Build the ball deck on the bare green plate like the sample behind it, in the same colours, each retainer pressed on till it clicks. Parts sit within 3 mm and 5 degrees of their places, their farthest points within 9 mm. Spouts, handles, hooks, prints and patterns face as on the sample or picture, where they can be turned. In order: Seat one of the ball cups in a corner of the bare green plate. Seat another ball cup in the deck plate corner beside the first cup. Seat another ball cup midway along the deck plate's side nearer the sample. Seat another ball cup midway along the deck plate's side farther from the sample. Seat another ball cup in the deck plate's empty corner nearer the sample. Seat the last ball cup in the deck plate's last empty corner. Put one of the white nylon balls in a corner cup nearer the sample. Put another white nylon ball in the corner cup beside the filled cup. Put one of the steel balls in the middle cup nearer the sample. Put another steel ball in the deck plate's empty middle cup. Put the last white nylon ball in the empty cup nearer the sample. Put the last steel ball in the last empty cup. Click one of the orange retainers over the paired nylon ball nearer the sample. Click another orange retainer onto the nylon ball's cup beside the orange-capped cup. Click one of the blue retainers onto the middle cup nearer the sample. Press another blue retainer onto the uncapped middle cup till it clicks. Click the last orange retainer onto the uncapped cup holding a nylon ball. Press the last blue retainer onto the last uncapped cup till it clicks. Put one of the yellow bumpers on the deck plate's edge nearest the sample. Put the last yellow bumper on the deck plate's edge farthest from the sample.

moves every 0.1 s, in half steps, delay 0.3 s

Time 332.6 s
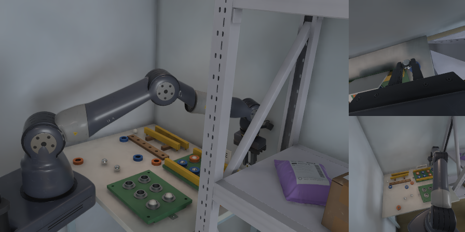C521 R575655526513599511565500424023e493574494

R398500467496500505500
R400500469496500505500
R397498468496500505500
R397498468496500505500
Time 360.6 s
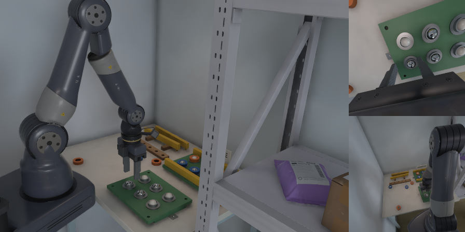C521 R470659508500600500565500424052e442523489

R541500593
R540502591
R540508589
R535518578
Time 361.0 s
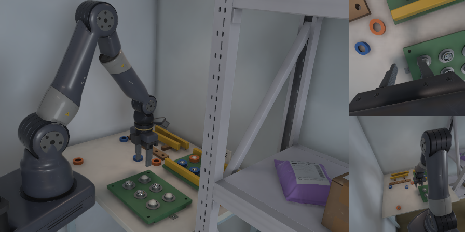C521 R478658526500600499565500424052e446528499

R529528565
R516526538
R504518514
R501508502
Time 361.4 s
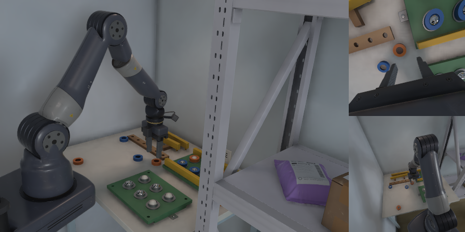C521 R487660548500600499565500424052e451536510

hold
hold
hold
hold
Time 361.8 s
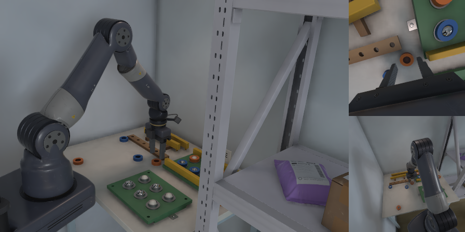C521 R489665554500600500565500424052e454540514

hold
R498498497
hold
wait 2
R497520499
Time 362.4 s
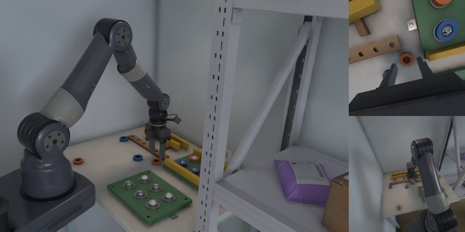C521 R489665553500600500565500424052e454540514

R497538499
R497538499
R499526498
R499514498
hold
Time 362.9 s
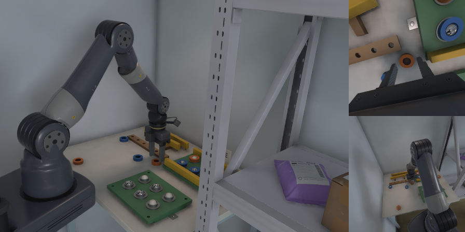C521 R489669553500600500565500424052e455543516

hold
hold
R499498498500500500460
R499498498500500500460
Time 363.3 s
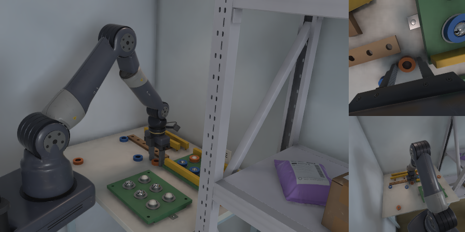C521 R489673553500600500565500424052e457545518

R499498498500500500460
R501498497500500500460
R501498497500500500490
R499498498500500500490
R500484500502500499490
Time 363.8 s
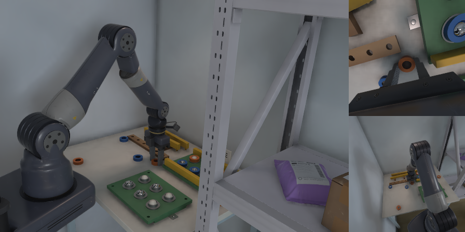C521 R489673553500600500565500424040e457545517

R500458500
R501434490
R504420473
R509430448
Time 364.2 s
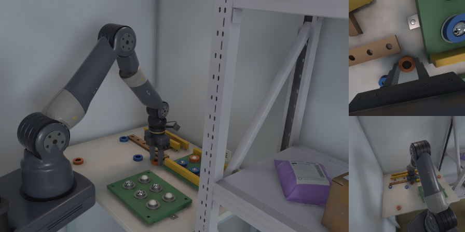C521 R489672553500600500565500424040e456544517

R514458421
R519482403
R520494397
R520500397
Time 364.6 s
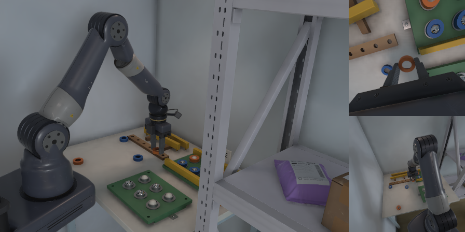C521 R490658550501600501565500424040e451534507

R520500397
R519498398
R520500400
R521502399
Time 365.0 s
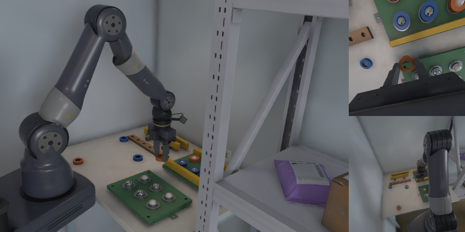C521 R494654529500600501565501424040e452529496

R520504397
R518512404497500499500
R516524420
R511528445
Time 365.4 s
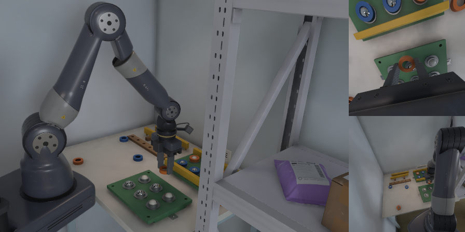C521 R499655504500600501565501424040e454527485

R505524472
R502514492
hold
hold
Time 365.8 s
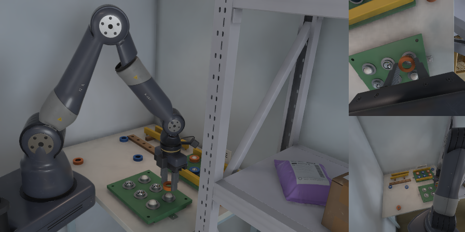C521 R502658488500600500565500424040e459529477

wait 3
R498500501
hold
hold
R500500500
hold
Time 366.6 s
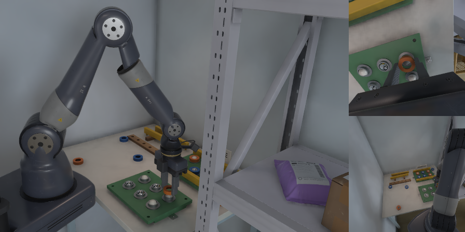C521 R503661486500600500565500424040e460530477

R498502501502500499500
R496510501511500491500
R494518499517500482500
R498514497510500486500
R499508498
R501506502
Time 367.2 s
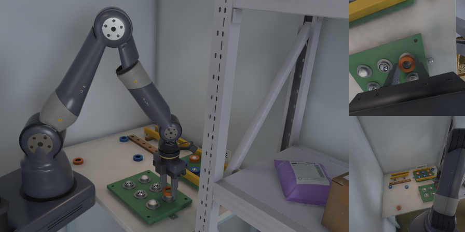C521 R502662486503600503565501424040e460530477

R502506503498500504500
R501508502491500511500
R500510500487500516500
R500508500491500511500
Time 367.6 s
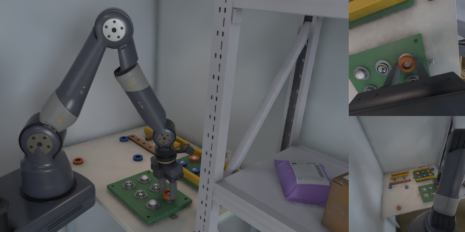C521 R502665486509599507565500424040e461530475

R500502500496500505500
hold
hold
R497500499500500500510
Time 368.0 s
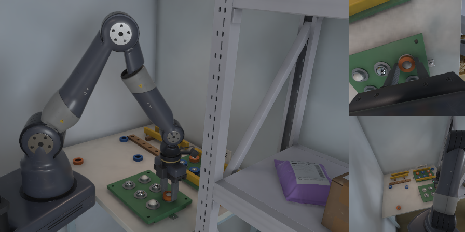C521 R502666486500600500565500424040e464533478

R497500499500500500505
R500498500
R500488500
R500480500
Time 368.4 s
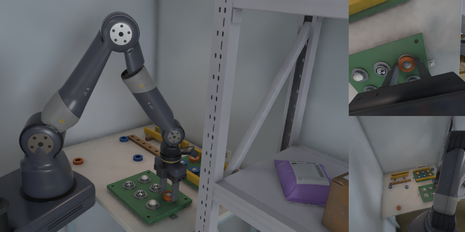C521 R502667486500600500565500424045e465533478

R497484499
hold
hold
R500500500
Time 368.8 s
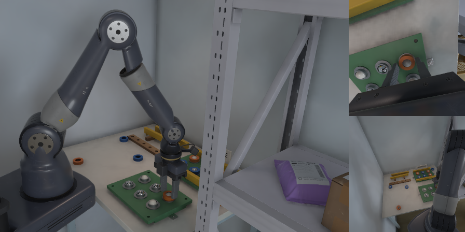C521 R502664486500600500565500424045e463532478

R500500500500500500482
hold
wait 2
R500502500
R500512500
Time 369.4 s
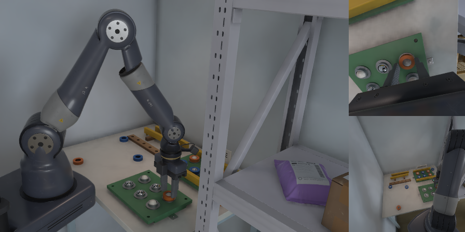C521 R502664486500600500565500424036e462531478

R500522500
R499526498
R500530500
R500532500
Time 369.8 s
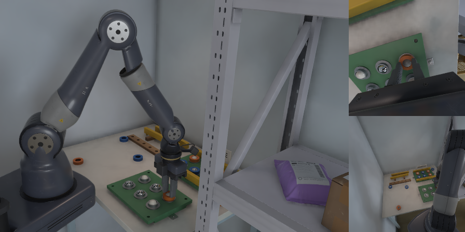C521 R502665486500600500565500424027e463532478

R500530500
R500518500
R500506500
R499502498
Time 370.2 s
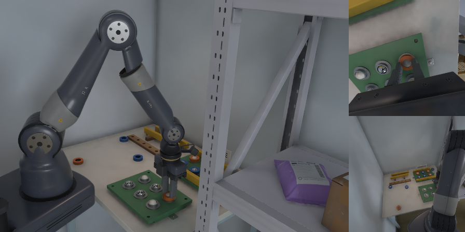C521 R502665486500600500565500424027e464532478

hold
hold
R513478501500502500525
R530456502
R559456506
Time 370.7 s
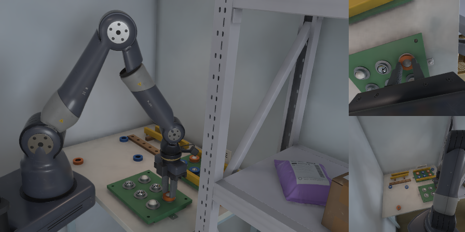C521 R502665486500600500565500424027e463532478

R583470509
R598484509
R600494510
R600504510
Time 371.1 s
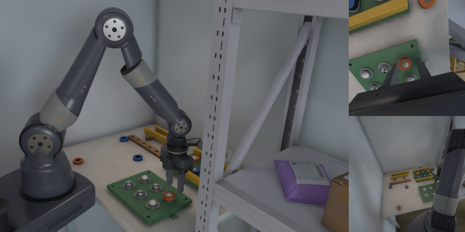C521 R507659487500600500565500424044e461530477

R597514508
R581530506
R561540505
R534536504
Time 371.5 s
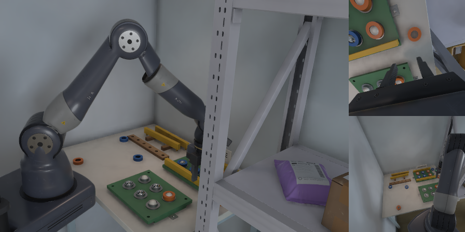C521 R531656489499600500565501424052e472539478

R511522502
R500508500
hold
hold
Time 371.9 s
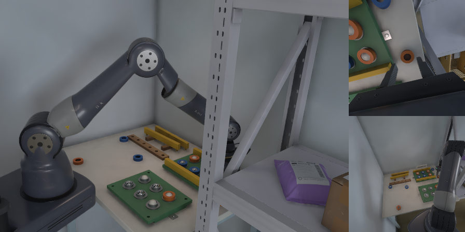C521 R545663490499600500565501424052e482550479

hold
hold
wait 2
R497498499
hold
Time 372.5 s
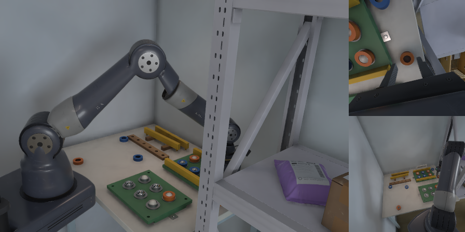C521 R545665490500600500565500424052e483551479

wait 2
R500522500
R500542500
R500540500
R500526500
R500512500
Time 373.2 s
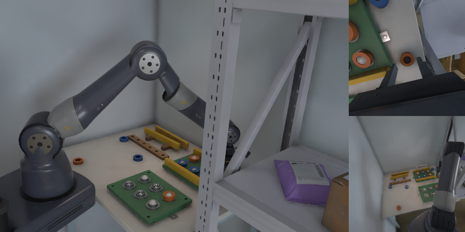C521 R545666490500600500565500424052e484551480

hold
hold
hold
R497498499499500498460
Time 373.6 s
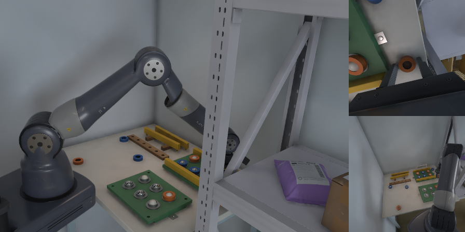C521 R546673491500600500565500424052e486555480

R497500499500500500460
R499500498500500500460
R499500498500500500460
R498498501500500500490
R498498501500500500490
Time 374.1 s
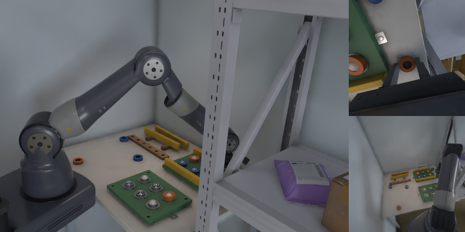C521 R546673491500600500565500424041e486555480

R497482499500500500490
R496454498
R476434492
R444432485
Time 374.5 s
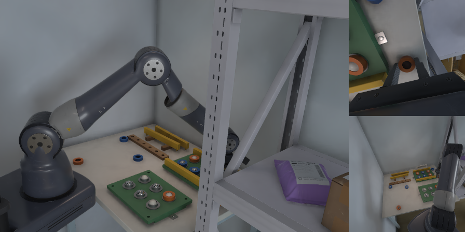C521 R545673491500600500565500424040e486555480

R415444477
R400468473
R393488470
R392496471500500500500
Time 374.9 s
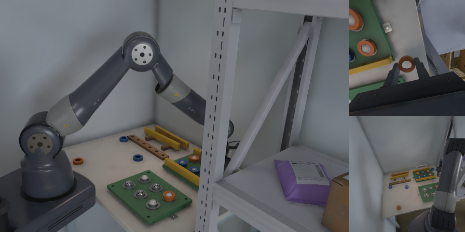C521 R538659488500600500565500424040e478545478

R392498471
R392500471
R396506471
R406512474
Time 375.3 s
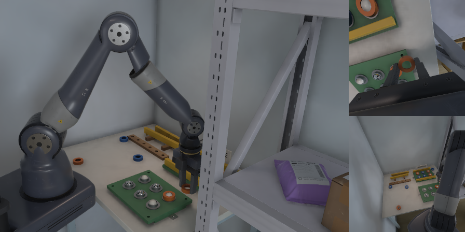C521 R517657483500600500565500424040e465532475

R430516482
R462516490
R486512497
R497506499
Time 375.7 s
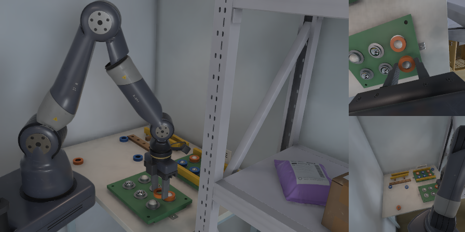C521 R495658477501600500565500424040e454526472

hold
hold
hold
hold
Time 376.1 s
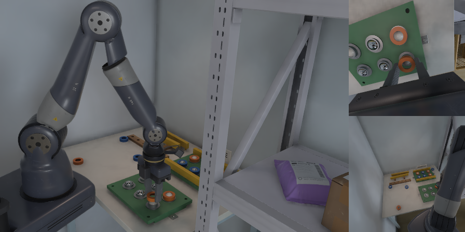C521 R490661475500600500565500424040e454526472

hold
R502500499
hold
R500500500
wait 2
R497512502511498491500
R496522501517498482500
R496518498512500485500
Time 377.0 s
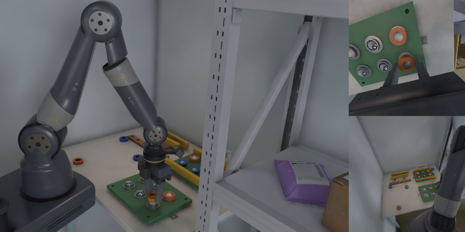C521 R490661475500600500565500424040e454526472

R499510498
R501506502498500501500
R502504503496500505500
R501508502491500511500
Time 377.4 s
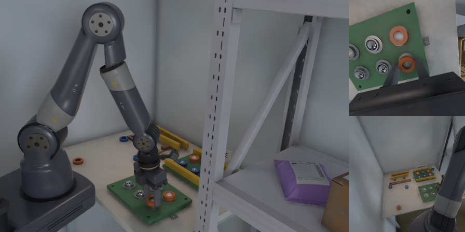C521 R489665475509599508565500424040e456527469

R500512500487500516500
R500508500491500511500
hold
hold
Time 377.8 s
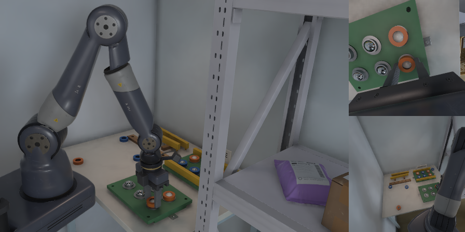C521 R490666476503600503565500424040e458528471

hold
hold
R500502500500500500510
R500502500500500500505
hold
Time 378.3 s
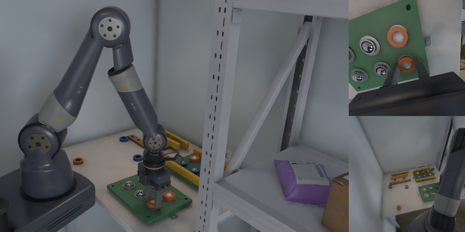C521 R490667476500600500565500424040e460529472

hold
R497492499
R497480499
R500478500
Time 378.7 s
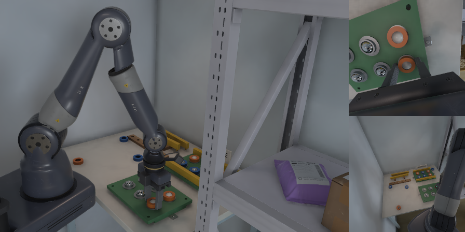C521 R490667476500600500565500424045e460529472

hold
R500498500
hold
hold
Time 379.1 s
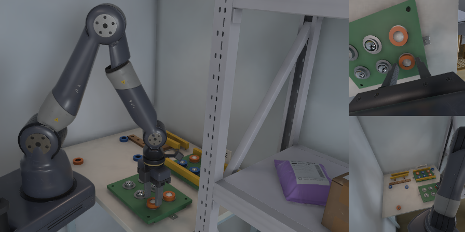C521 R490664476500600500565500424045e457527472

R500500500500500500482
hold
hold
hold
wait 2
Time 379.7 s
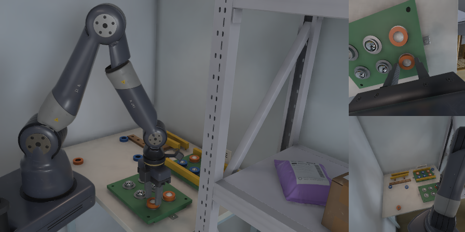C521 R490664476500600500565500424035e457527472

R497506499
R497518499
R500524500
R500528500
R500532500
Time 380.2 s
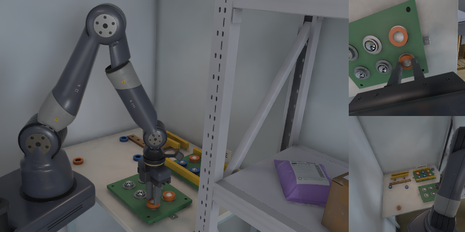C521 R490664476500600500565500424027e458528472

hold
R500524500
R503500501
hold
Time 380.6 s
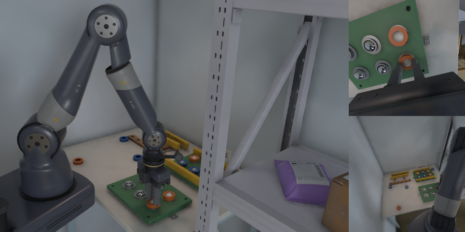C521 R490665476501600500565500424027e459528472

hold
hold
hold
R504474502500500500525
